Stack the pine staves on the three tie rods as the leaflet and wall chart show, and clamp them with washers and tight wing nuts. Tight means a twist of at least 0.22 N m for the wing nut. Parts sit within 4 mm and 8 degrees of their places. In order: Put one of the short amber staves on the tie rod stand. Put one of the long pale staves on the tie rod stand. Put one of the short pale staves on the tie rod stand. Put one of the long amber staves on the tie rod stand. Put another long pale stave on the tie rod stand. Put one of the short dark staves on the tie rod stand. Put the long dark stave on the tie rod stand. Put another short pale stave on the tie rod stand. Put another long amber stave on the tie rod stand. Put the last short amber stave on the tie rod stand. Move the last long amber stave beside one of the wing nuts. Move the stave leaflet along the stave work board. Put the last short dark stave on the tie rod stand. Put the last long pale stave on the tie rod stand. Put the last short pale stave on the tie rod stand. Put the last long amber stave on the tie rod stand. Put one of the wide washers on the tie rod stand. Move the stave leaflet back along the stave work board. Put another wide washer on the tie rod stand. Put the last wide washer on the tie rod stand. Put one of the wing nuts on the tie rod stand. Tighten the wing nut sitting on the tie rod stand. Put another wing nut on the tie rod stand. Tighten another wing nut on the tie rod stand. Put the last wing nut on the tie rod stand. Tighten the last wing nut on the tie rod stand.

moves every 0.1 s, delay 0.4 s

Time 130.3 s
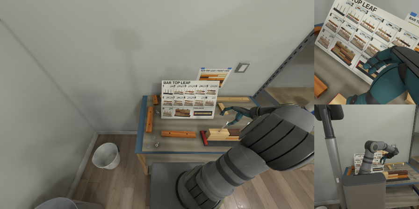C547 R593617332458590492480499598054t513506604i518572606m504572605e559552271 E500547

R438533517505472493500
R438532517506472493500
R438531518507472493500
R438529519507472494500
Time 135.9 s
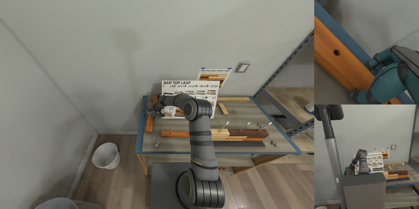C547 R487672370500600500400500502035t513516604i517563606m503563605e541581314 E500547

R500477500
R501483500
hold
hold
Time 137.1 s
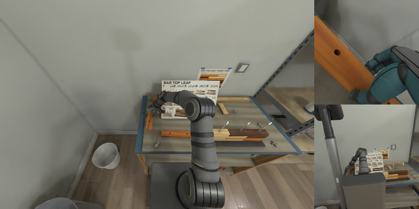C547 R488663370500600500400500502035t513515605i517562605m503562605e541576311 E500547

R511431497
R520434494500505500500
R530439491500511500500
R542448488500518500500
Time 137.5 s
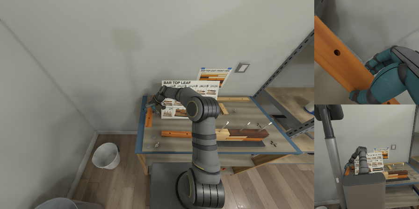C547 R488650370500600500400500502035t513515605i517562605m503562605e541570307 E500547

R552458485499522500500
R560471483499526500500
R565482482499528500500
R567491481500530500500t500523494i500486497
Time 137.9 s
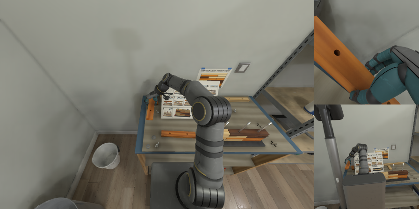C547 R495626368500600501400500509035t513515605i517562605m503562605e543559294 E500547

R568496481500532500500
R569498481500533500500
R569499481499533500500
R568499481499533499500
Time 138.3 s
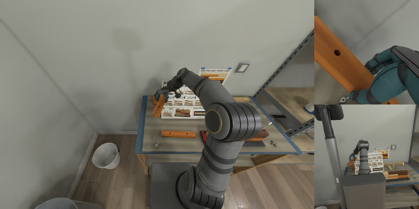C547 R514616363500600500407500538035t513515605i517562605m503562605e545551278 E500547

R568499481499533499500
R568499481500533499500
R569499481500532499500
R569499481500531499500
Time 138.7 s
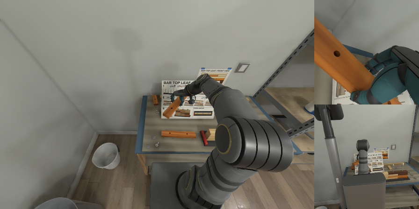C547 R537616356500600501428499569035t511515605i517562605m503563605e543549265 E500547

R568499481499529499500
R568498482500527500500t503523494
R568498482500524500500
R568498482500519500500
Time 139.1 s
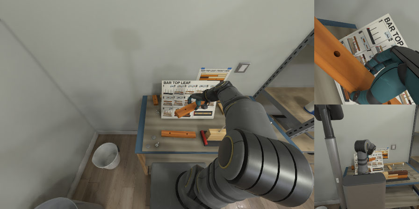C547 R556615351500600501455500589035t511515605i517562605m503563605e541548260 E500547

R568498482499513499500
R568499482499507499500
R567500482
R559501484
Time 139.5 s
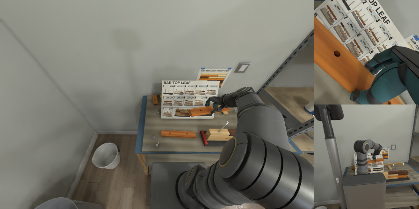C547 R582615344500600500488500599035t512515605i517562605m503563605e542548259 E500547

R548502487
R530502492
hold
hold
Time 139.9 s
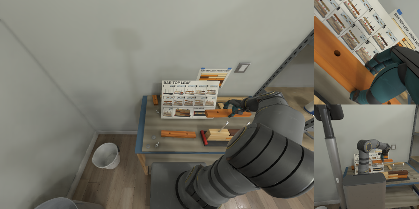C547 R602615338500600500497500600035t512515605i517562605m503563605e548549264 E500547

hold
hold
hold
hold
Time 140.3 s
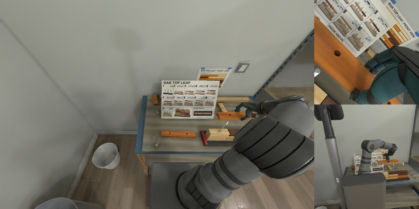C547 R614616335501600499497501600035t512515605i517562605m503563605e554550268 E500547

R500500501
hold
R500500501
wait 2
R499501495500502500500
R499503489
R499506485501503500500
R499508486
R500508492
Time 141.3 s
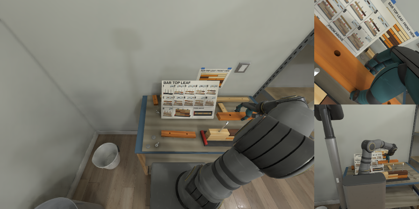C547 R614616335501600500497500600035t512515605i517562605m503563605e554550268 E500547

R500507496
R500506500499500500500
R500506500
R500506501
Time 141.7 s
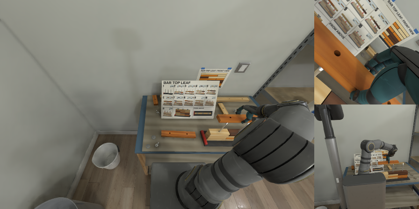C547 R614617331501600500500500600035t512515605i517562605m503563605e552550266 E500547

R500506501
hold
hold
R500500500
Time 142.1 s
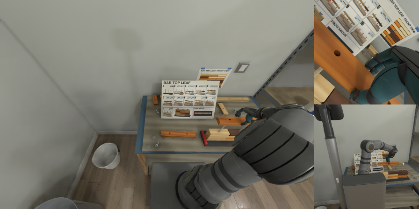C547 R614620330501600500500500600035t512515605i517562605m503563605e552550266 E500547

hold
hold
hold
R500503501
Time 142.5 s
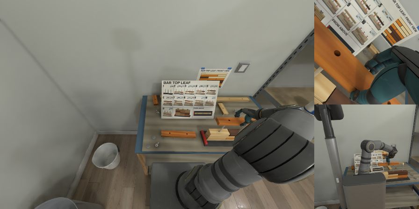C547 R614621330501600500500500600035t512515605i517562605m503563605e553550266 E500547

R500506501
R500509501499500499500
R500510501
R500509501
R500509501
hold
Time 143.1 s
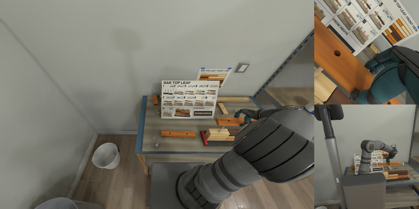C547 R614623330501600500500500600035t512515605i517562605m503563605e553550267 E500547

hold
R500501500
hold
hold
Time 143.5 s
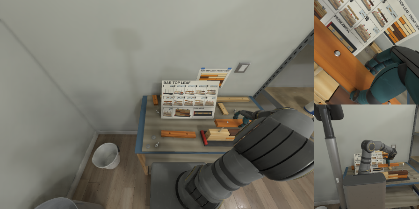C547 R614626330502600499500501600035t512515605i517562605m503563605e554550267 E500547

hold
R500508501t503523494
R500517501
R500529501
R500534501
R499531500
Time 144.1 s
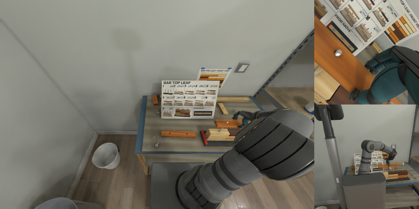C547 R614627330502600499500501600035t512515605i517562605m503563605e554550267 E500547

R499524500
R499518500
R499516500
R499515501
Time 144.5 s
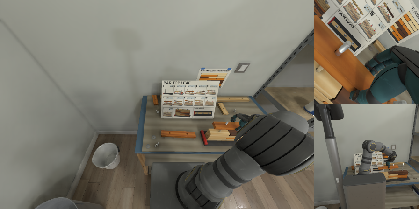C547 R614636330502600499500501600035t513515605i517562605m503563605e557551270 E500547

R499514501
R499513501
R498511500
hold
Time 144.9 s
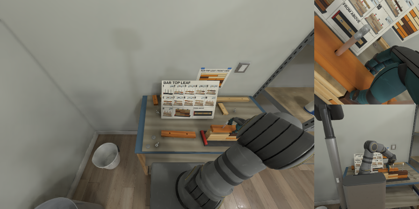C547 R614642330502600499500501600035t513515605i517562605m503563605e559552272 E500547

hold
hold
Rt502517496i500489498m500494498
Rt501506499i500496499m500498499
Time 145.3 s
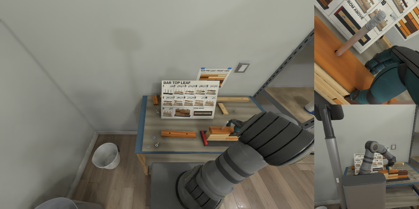C547 R614646330502600499500501600035t512515605i517562605m503563605e561553273 E500547

Rt500499500i500501500m500501500
Rt500499500i500501500m500501500
Rt500498500i500502500m500502500
Rt501498500i500502500m500502500
R500499501t501494500i500506500m500505500
Rt501492500i500508500m500508500
Rt500494500
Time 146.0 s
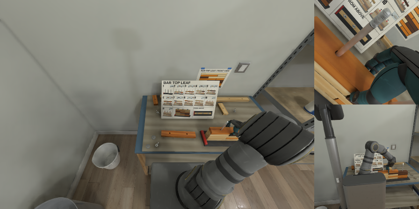C547 R613647330502600499500501600039t512513605i517564605m503564605e561553273 E500547

Rt500497500
Rm501501500
R500493500
R500480500i501500500
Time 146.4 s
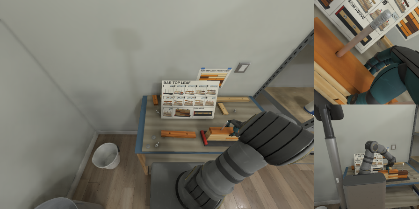C547 R613647330502600499500501600051t513507605i517571605m503570605e561553273 E500547

R499463502t500501500
R496448504
R490441507
R482438512
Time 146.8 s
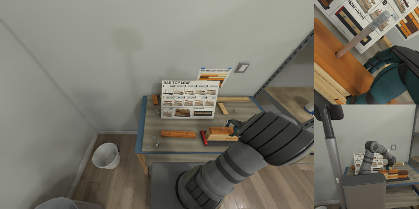C547 R613646330502600499500501600055t512505605i517573605m504573605e561553273 E500547

R473443518500500501500
R464449525
R457460530
R451469534
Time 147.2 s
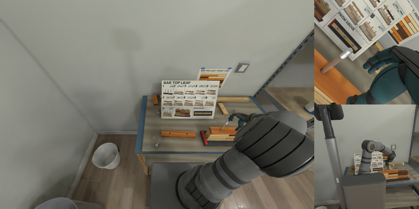C547 R611627332502600499500501600054t512506605i518573605m504573605e552550267 E500547

R447478537
R445484538
R444488539
R444491539
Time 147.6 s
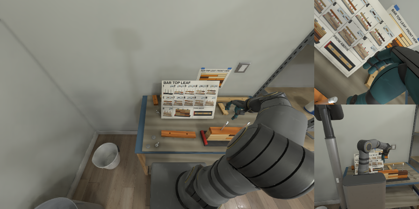C547 R600613339502600499500501600054t512506605i518573605m504573605e547549262 E500547

R443492539
R443493539
R443493539
R443493539
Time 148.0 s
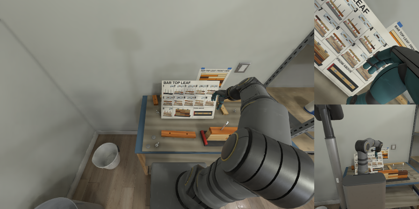C547 R581607352502600499500501600054t512506605i518573605m504573605e543548260 E500547

R443493539
R443493539
R443494538
R442495538
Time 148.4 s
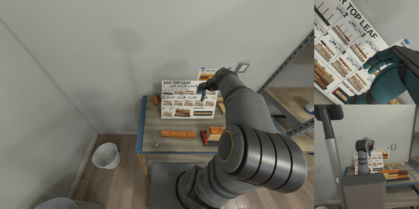C547 R562605364502600499500501600054t512506605i518573605m504573605e543548263 E500547

R442495537
R442495538
R443495537501501500500
R442496537501502500500
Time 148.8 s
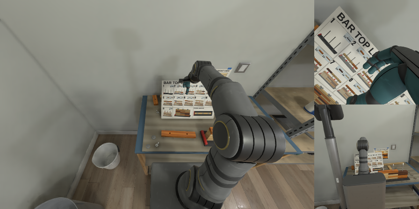C547 R543603377502600499500501600054t512506605i518573605m504573605e544550272 E500547

R442500537502504500500
R443506536503507500500
R446516535504510500500
R449526532505512500500
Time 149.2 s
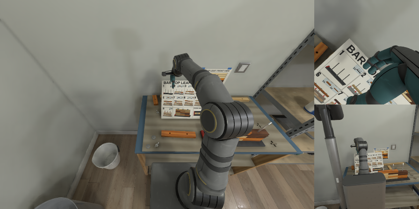C547 R524601389502600499500501600054t512506605i518573605m504573605e542554285 E500547

R456539527505513500500
R465550522506514500500
R475559516506515500500e476529515
R485564510506515499500
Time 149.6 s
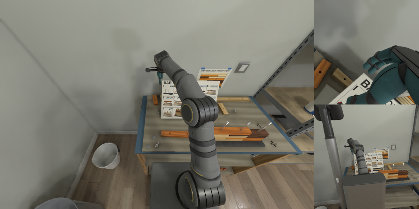C547 R505604401502600501509499600054t512506605i518573605m504573605e534564300 E500547

R492567505506515499500
R497568502505515499500
R499568500505514499500
R500567499504513499500
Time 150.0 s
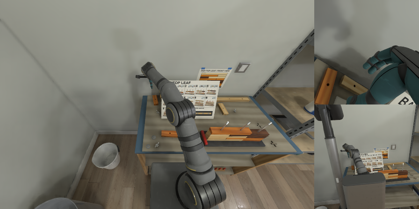C547 R493620408503600506525493597054t512506605i518573605m504573605e523576308 E500547

R501562499504511499500
R501554499503508499500
R501539500502505499500
R500522500
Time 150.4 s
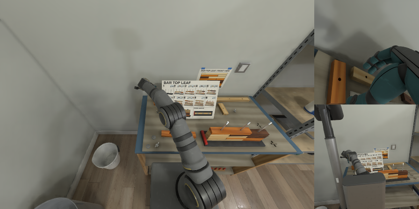C547 R491643409506599511541488590054t512506605i518573605m504573605e516583310 E500547

hold
hold
hold
hold
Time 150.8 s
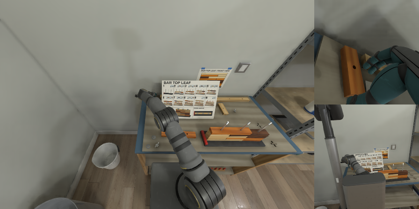C547 R491661409508599514549484586054t512506605i518573605m504573605e511594312 E500547

hold
R502499499
R503498499
hold
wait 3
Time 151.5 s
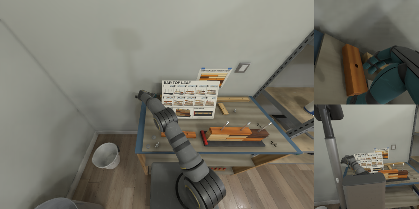C547 R491662409508599514549484586054t512506605i518573605m504573605e511594312 E500547

Rt504502500i500503500m500501500
Rt526516499i501513498m500510501
Rt544537489i502533489m500525499
Rt542555473i503539482m500543490
Rt517563462i503529483m500543482
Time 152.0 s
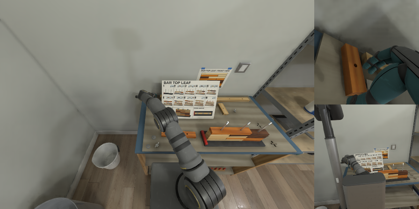C547 R492661409508599514549484586054t512506605i518573605m504573605e511593312 E500547

Rt493551466i502515488m500531482
Rm500513490
Rt489511494i501501499m500502498
Rt497498504i501494505m500478515
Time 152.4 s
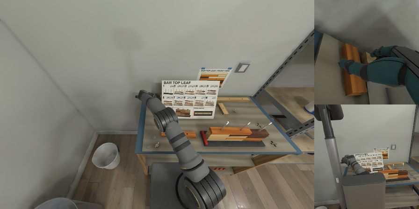C547 R492661409508599514549484586048t560547590i521608593m504607602e511593312 E500547

Rt494491511i502488510m500432514
Rt487486514i502479514m501411481
Rt479484512m501432451
Rt483489506
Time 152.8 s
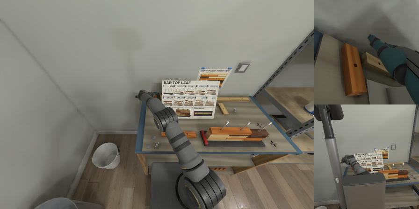C547 R492661409508599514549484586023t550586563i522616586m504626589e511593312 E500547

Rt490495501i500494503
Rt497497500m500500493
Rt500497501m500500497
R501505501t500497501
